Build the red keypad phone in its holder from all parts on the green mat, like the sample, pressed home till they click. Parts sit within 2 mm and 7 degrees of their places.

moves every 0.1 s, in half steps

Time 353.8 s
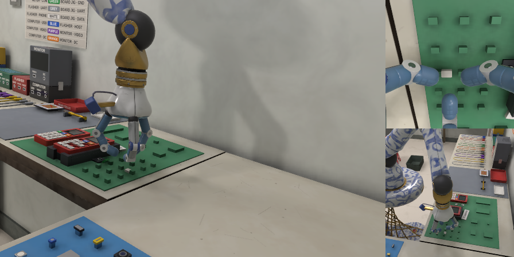C514 R473559403501600499458501591027t500479633i519511632m481511633e406449407

R506502498
R502500499501500497500
hold
R500500500500500500500
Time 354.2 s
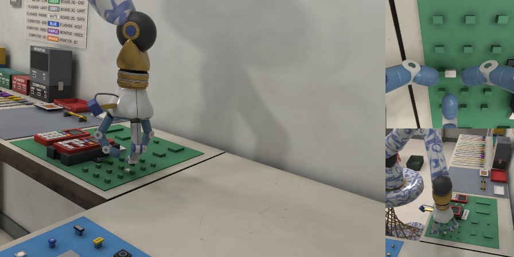C514 R474559403502600499457501590027t500479633i519511632m481511633e407449407

hold
hold
R500512500
R500526500
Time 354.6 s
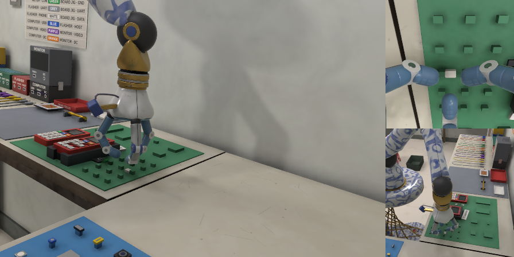C514 R474560403502600499457501590027t500479633i519511632m481511633e408449407

R501532502
R501528502
R500520500
R499512498
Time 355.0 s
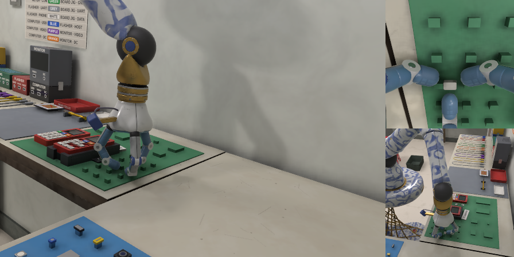C514 R474566403501600499457502590027t500479633i519511632m481511633e410452408

R500504500
hold
Rt500503500i498499500m503498500
R500500500t500509500i493496500m508496500
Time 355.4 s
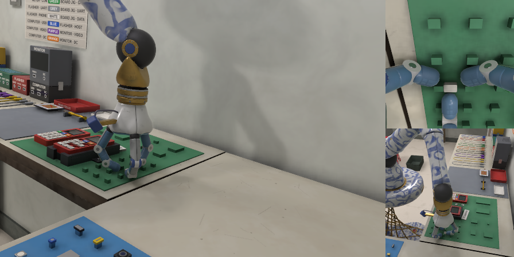C514 R474567403502600499457502590025t500480633i518510633m482510633e411452408

Rt500501499i499499499m502499499
Rt500504497i495497497m505497496
Rt500502500i497498500m503498500
hold
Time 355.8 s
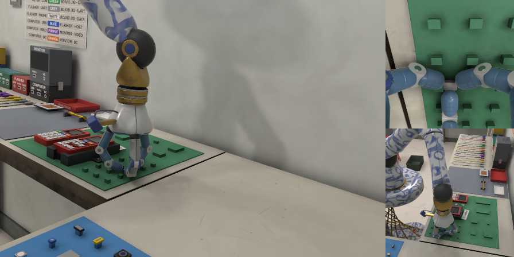C514 R474567403502600499457502590013t500485632i513507631m488507632e411452408

R500500500t500503502i497499502m502499502
Rt500502500i498499500m501499500
Rt500504498i495497497m505497497
Rt500504497i495497496m506496496
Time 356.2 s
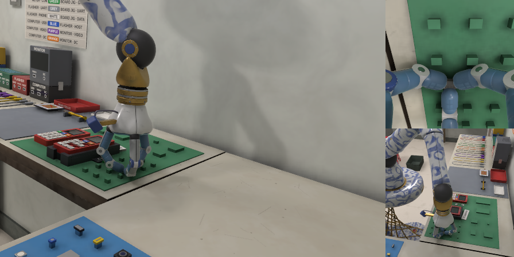C514 R474567403502600499457502590009t500488633i511506632m489506632e411452408

Rt500503498i495497497m505497497
Rm506497497
Rt500504497i494497496m506497496
Ri493496495m507496495
Rt500505497m508496495
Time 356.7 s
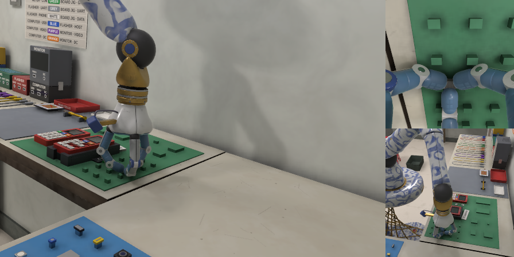C514 R474567403502600499457501590009t500488632i511506633m489506633e411452408

Rt500505496i492495494m509495494
Rt500506496i491495494
Ri490495493m510495493
R500496500500506500500t500507495i490494492m511494492
R500494500500512500500i489494492
R500494500500522500500t500508495
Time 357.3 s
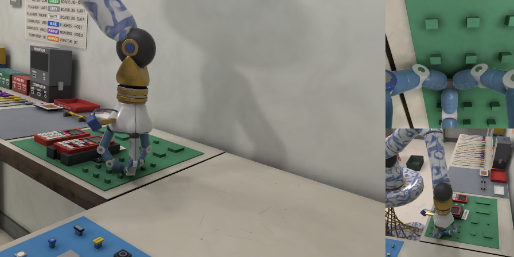C514 R474566403502600499461501592009t500488632i511506633m489506633e410452408

R500494500500534500500i489494491m512494491
R502494499500546500500e492508517
R502492499500554500500t500508494i488493490m513493490
R502490499502560499500
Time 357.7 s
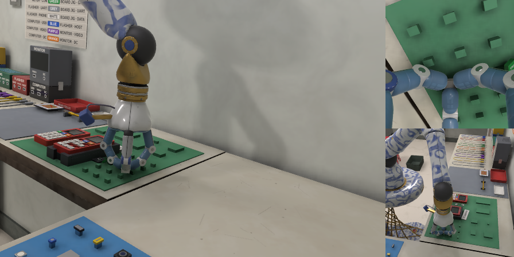C514 R474565403501600499492501600009t500488633i511507633m489507633e409453411

R504490498501566497500e489510520
R503492497500572500500e489516526
R503494501500570500500
R503492501500568500500
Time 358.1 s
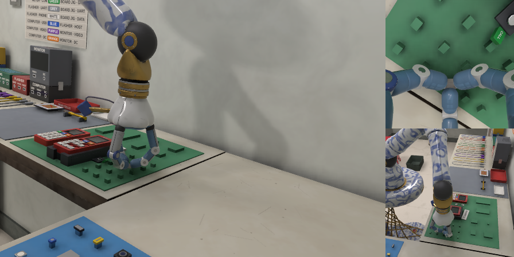C514 R475563403502600499542500591009t500488632i511507632m489506633e407456416

R503492501500568500500
R503494501500564500500
R503494501502556499500e493514518
R503496501502546499500
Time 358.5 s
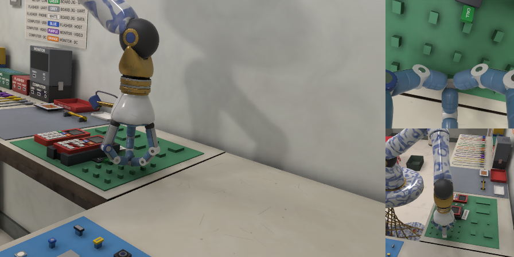C514 R475562403502600499579499562009t500488632i511507632m489506633e405459419

R503498501500538500500
R502500499500526500500
R502502499500516500500
R500502500500508500500
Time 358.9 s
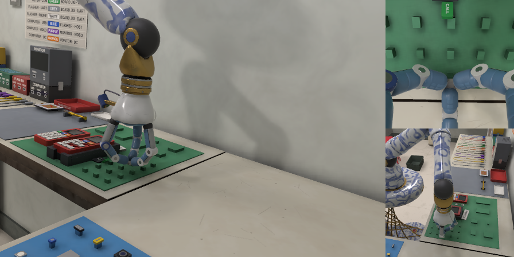C514 R476562403502600499590499544009t500488633i511507632m489506633e405461421

R500502500
hold
hold
R498508501
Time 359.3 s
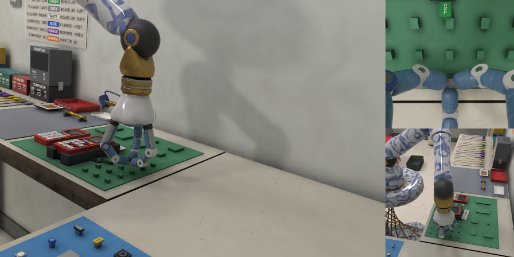C514 R476562403502600499590499543009t500488633i511507632m489506633e405461421

R498514501
R498514501
R500510500
hold
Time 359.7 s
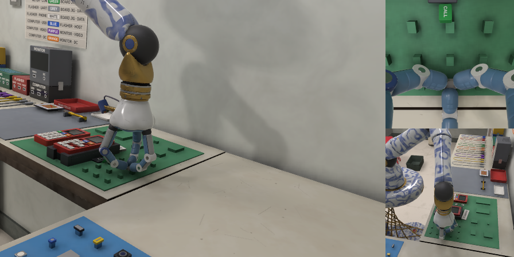C514 R475565403502600499590499543009t500488632i511507632m489506633e406462422

Rt500506496i490495493m510494492
Rt500502499i496498498m504498498
Rt500499500i501500500m499500500
Ri501501500m499501500
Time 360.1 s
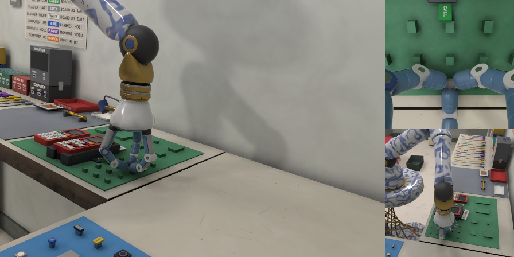C514 R475565403502600499590499543009t500488633i511506633m489506633e406462422

Rt500498500i502501500m498501500
Rt500497500i503502500m497502500
Rt500494500i504503500m495503500
hold
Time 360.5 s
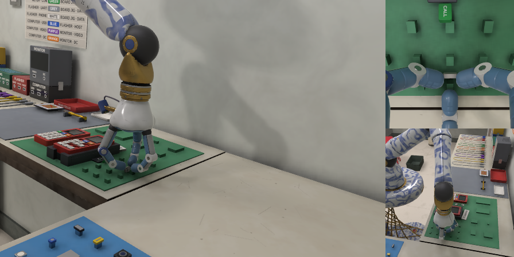C514 R475565403502600499590499543018t500483633i515509632m485508633e406462422

hold
hold
Ri501500500
hold
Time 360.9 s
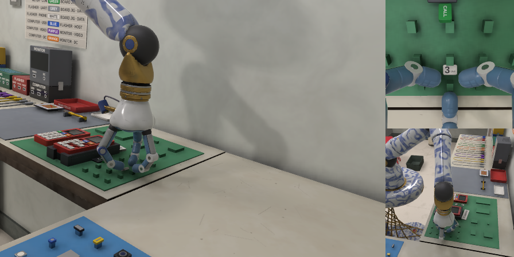C514 R475565403502600499590499543022t500481633i516510632m483510633e406462422

hold
hold
hold
hold
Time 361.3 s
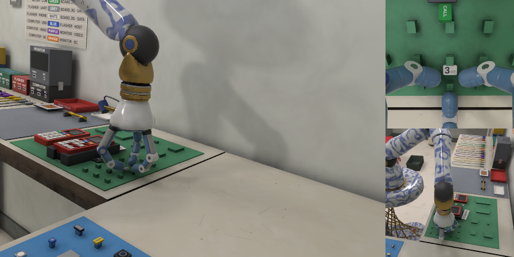C514 R475565403502600499590499543022t500481633i517510633m483510633e406462422

R500492500
R500486500t500498500i502501500m498501500
R500488500
R500494500498498501500t500498500
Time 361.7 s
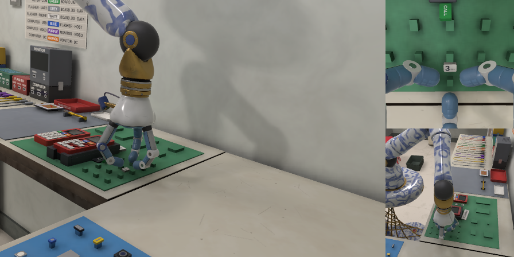C514 R475563403502600499590499543026t500479633i518510633m482510633e405461421

R498496501498490501500
R497496499500480500500
R497496499500468500500e499492494
R497494499500454500500
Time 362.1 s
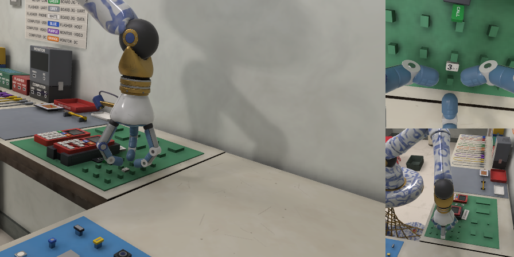C514 R475562403502600499581500559027t500479633i518511633m482511633e405460420

R496494502500442500500
R496494500501434502500
R497494499499428503500e503484481
R498494501498426501500
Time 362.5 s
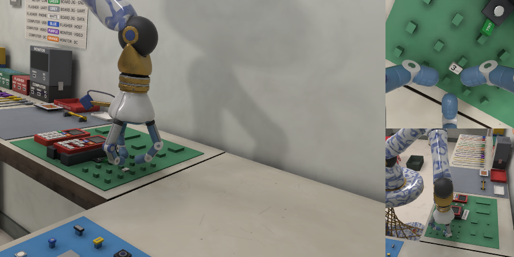C514 R474561403501600499542501591027t500479633i518511633m482511633e405455416

R496496502500422500500
R496494500500424500500
R497494499498428501500e502484480
R496494500498434501500
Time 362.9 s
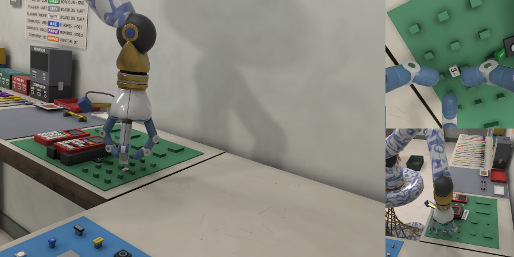C514 R473560404501600498488502599027t500479633i518511633m482511633e406451411

R496496500500442500500
R496496500501454502500
R498496501501468502500
R498498501500480500500
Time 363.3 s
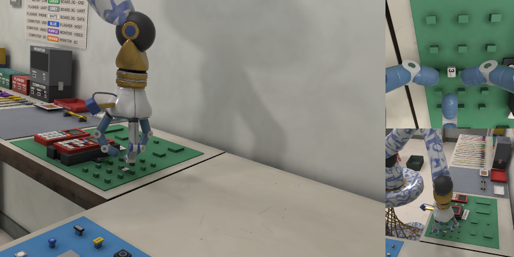C514 R473559404501600499458501591027t500479633i518511633m482511633e407448407

R497498499500490500500
hold
R500500500
hold
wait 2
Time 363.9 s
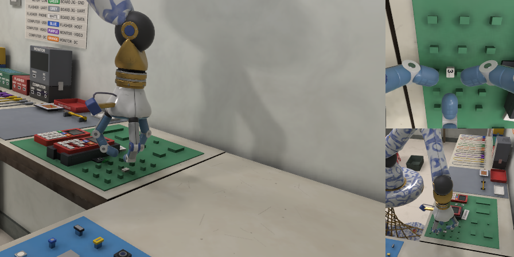C514 R472559404501600499455501590027t500479633i518511633m482511633e406448406

R500512500
R500526500500502500500e507514512
R501532502e510516513
R501528502501502497500e510512509
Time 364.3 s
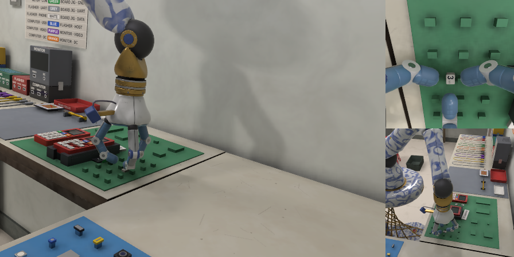C514 R472564404501600499456502590027t500479633i518511633m482511633e408451408

R500520500
R500512500500500500500
R500506500
hold
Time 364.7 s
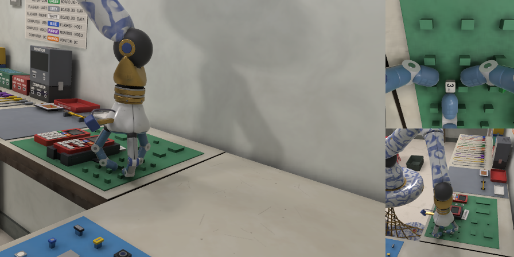C514 R473567404502600499457502590027t500479633i518511633m482511633e409452409

hold
Rt500503500i498499500m503499500
Rt500509500i493496500m507496500
R500500500t500502499i498499499m502499499
Rt500504498i494497497m505497497
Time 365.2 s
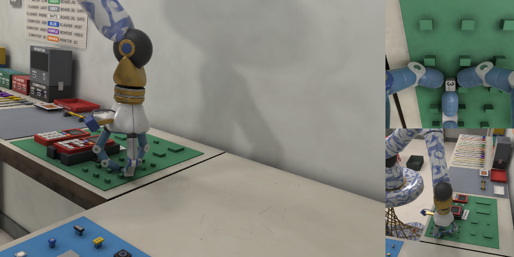C514 R473567404502600499457502590017t500485633i515508633m486508633e409452409

Rt500502500i497498500m503498500
Ri497498501
Rt500503501i497498501m503498501
Rt500500499i499500500m501499500
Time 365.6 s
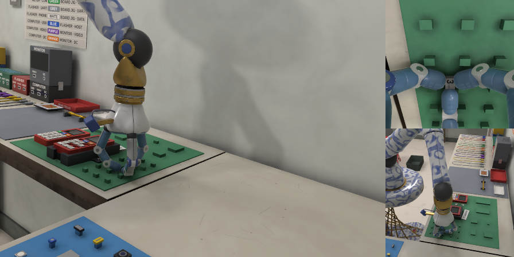C514 R473567404502600499457502590011t500487632i512507632m488507633e409452409

Rt500502498i496498497m504498497
Rt500503498i495497497m505497497
Rt500504498i494497496m506497496
Rt500505498
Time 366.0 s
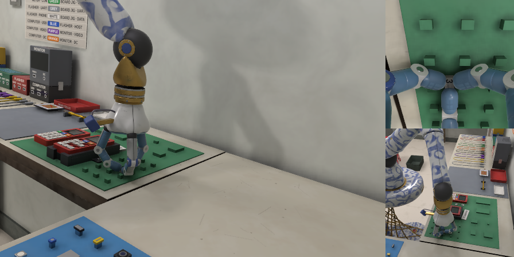C514 R473567404502600499457502590010t500487632i511506632m489506632e409452409

Rt500505497i493496495m506496496
Rt500506497i492495495m507496496
Rt500506496i492495494m508495495
Rt500507496i491494493m509495494
R500498500t500507495i490494492
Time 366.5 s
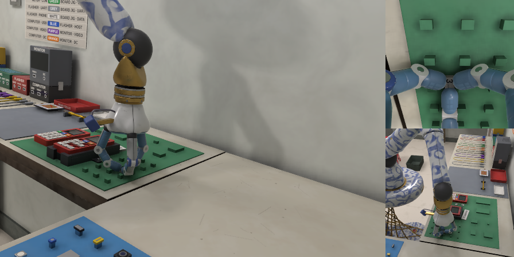C514 R473567404502600499457502590010t500487632i511507633m489506632e409452409

R500494500t500508495m510494493
R498486501500506500500i489493491m511494492
R494482502500512500500
R488480507500522500500t500509494i488492490m512493491
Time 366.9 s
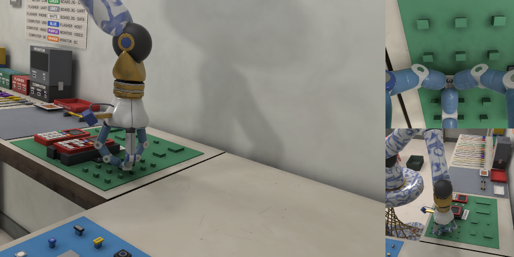C514 R472564404502600499463501593010t500487632i511507633m489506632e408451409

R482478510500534500500
R477478512500546500500
R473482514500554500500
R472486516500562500500e464500522
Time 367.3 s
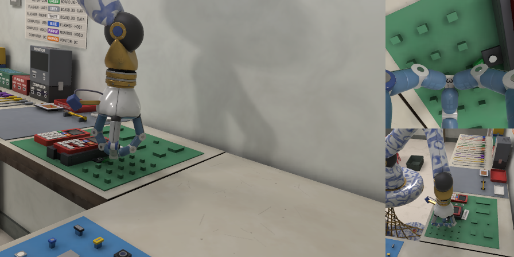C514 R467560407502600499498501600009t500487632i511507633m489506632e401448410

R470488515500566500500e462502527
R470490517500568500500e463504525
R468490516501572502500e462504523
R468492516500570500500e462506523
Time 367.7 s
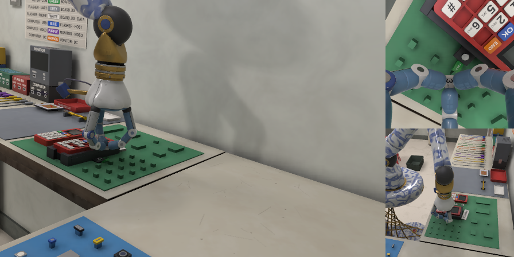C514 R460557410502600499548500588009t500487632i511506633m489506632e393449415

R468492518500568500500e462506523
R470494517500564500500e464506522
R470496515500558500500e465506519
R470496515500548500500e467506514
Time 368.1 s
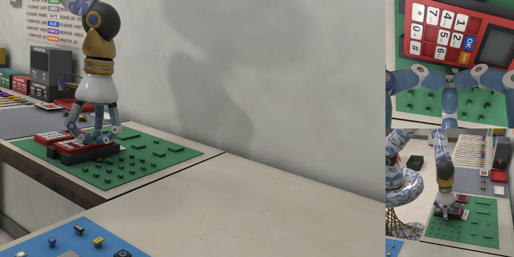C514 R453556414502600499582499558009t500487632i511506633m489506632e385450420

R471498514500538500500e470506511
R479500511500526500500t500509493m511494492e478504509
R484502509501514502500e485502506
R489502505501506502500
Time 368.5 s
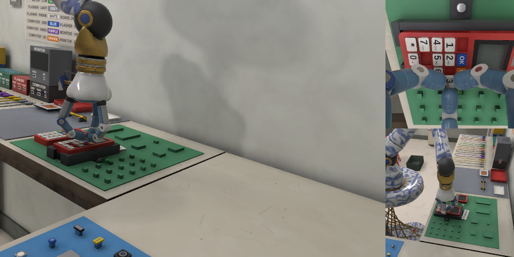C514 R449556416501600499590500543010t500487632i511507633m489506632e379451422

R493502503
hold
R499502503500500500500
R500500500
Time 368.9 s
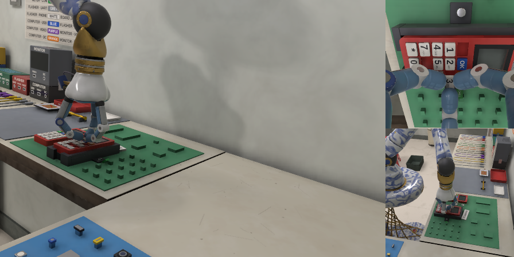C514 R448557417501600499590500543010t500487632i511507633m489506632e379451422

hold
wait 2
R502506499501502502500
R502510499
R502510499501500502500
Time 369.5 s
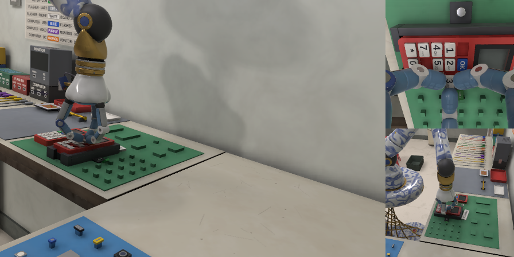C514 R448558416500600499591500542010t500487632i511507633m489506632e380451422

R500508500
R500508500
Rt500507495i491494493m508495495
Rt500503499i497498498m503498499
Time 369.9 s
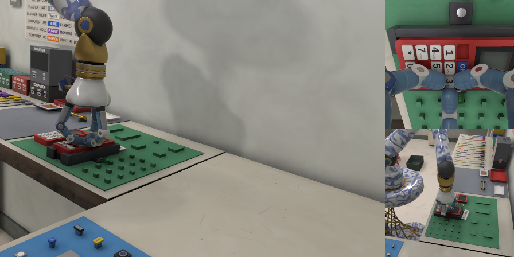C514 R448559416500600499591501542010t500487632i511507632m489506632e381452423

Rt500499500i501500500m499500500
R500498500i501501500m499501500
R500496500t500501499i498499499m502499499
R500494500t500505498i494496496m507496496
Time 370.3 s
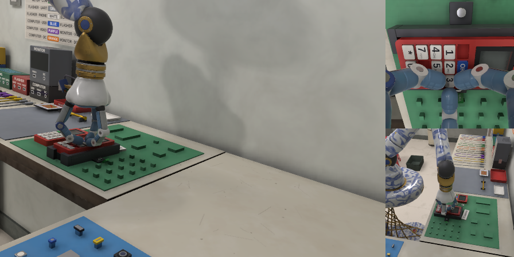C514 R448559416500600499591501542010t500486632i511507632m489506632e381452422

R499494498t500508496i489494493m511494493
Rt500501501i500500501m501500501
Rt500502502i498499503m502500503
Rt500502502m502500502
R500502500t500504501i497498501m504498501
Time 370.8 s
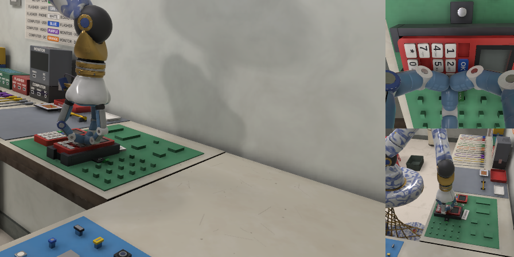C514 R448558416500600499591501542001t500491633i507504633m493504633e380451422

R500506500t500501499i498499499m502499499
R500508500t500503498i496498497m504497497
R500508500t500505496i493496495m506496495
R500510500t500508495i489494492m511494492
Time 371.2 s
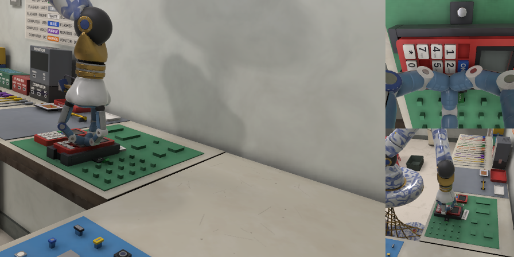C514 R448559416500600499591500542000t500492633i507504633m494504633e381452422

R500510500t500511493i486492489m514492489
hold
hold
hold
R500496500
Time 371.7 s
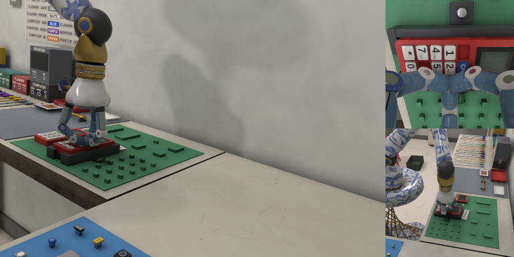C514 R448559416500600500591500542000t500493632i506503632m495503632e381452422

R500488500
R502484499500494500500
R506482499500486500500
R515480500500466500500e506490489
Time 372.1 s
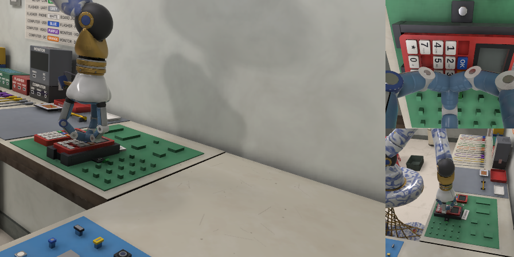C514 R449556416500600499588500547000t500493632i506503632m495503632e380450421

R522478499500448500500e513486484
R526478500500440500500e517484480
R526480500500444500500e517486480
R520486500500462500500t500506496i492495494m508495494e513492486
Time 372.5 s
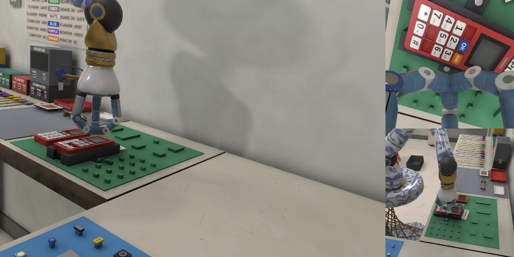C514 R454552416500600499563501578000t500493632i506503632m495503632e384447417

R513494499499480498500t500501499i497498499m503499499e508496494
R506498499e504498498
Rt500501498i498498498
R500500500t500502498m503499498
hold
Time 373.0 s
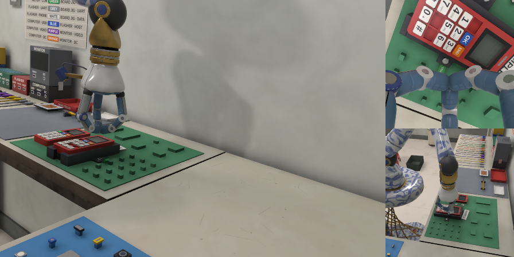C514 R456551416501600499556501583000t500491633i507503633m494503633e385447416

Rt500502499i498499498m502500499
Rt500509500i502502505m502500503
Rt500521503i501503513m497502513
Rt500534500i507507520m490506520
Rt500534494i505506516m491503517
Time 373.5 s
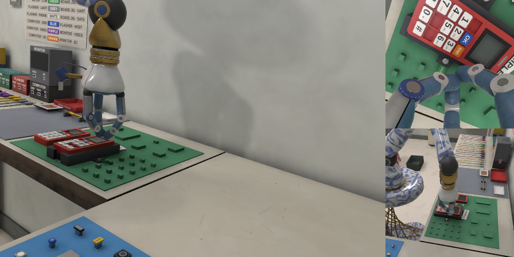C514 R456551416501600499556501583016t500513640i514510650m486510650e385447416

Rm495500508
Rt500511494m501498502
Rt500503499i498500500m501499500
Rt500498502i498499498m501498498
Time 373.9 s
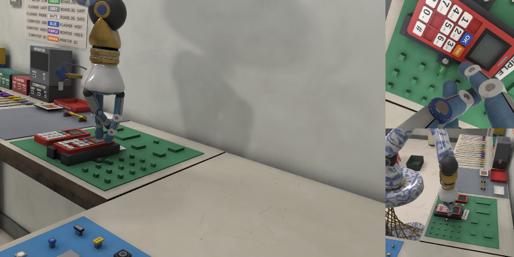C514 R456551416501600499556501583029t500530632i514512655m485509655e385447416

Rt500486509i497496486m504497486
Rt500479512i499496468m502499468
Rt500476512i505499459m499501459
Rt500485507i508503468m494504468
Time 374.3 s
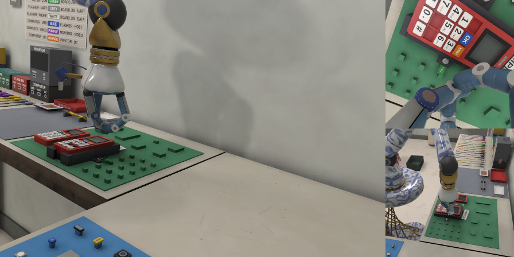C514 R456551416501600499556501583013t500513641i514506622m486506622e385447416

Rt500487506m497504481
Rt500491504i503503496m496503496
Rt500494502i501501497m498501498
R502500499501500502500t500496501m499501498
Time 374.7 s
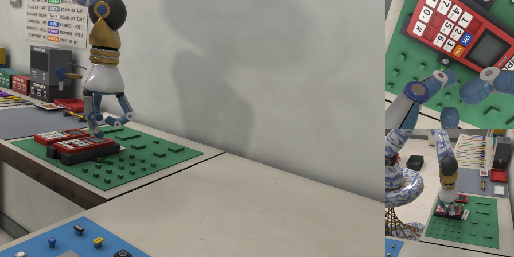C514 R456551416501600499556501583009t500500647i517510610m484509610e385447416

R509500501498500505500i500500498
R518504501493500514500
R529514501484500529500
R537524499477500538500
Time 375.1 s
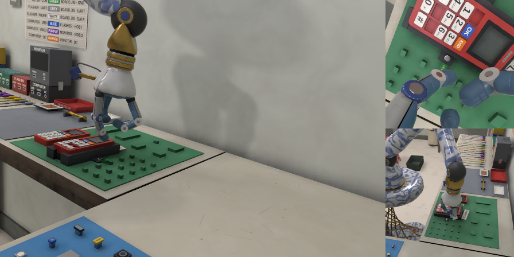C514 R460553416486599490555516582009t500500646i517510608m484510608e393453420

R530526498484500529500
R518520497493500514500
R506508498500500504500
hold
